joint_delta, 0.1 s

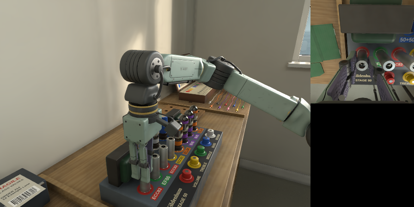R joints 9 112 -82 89 -68 97 -98, 637 331 129, 1 1 -100, 1 -100 -1, 24. Torso joints 607. Base. Camera 423 665 432, 45 -83 -32, -88 -48 -1

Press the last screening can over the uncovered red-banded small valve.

R497502501495504506498476 B500500500
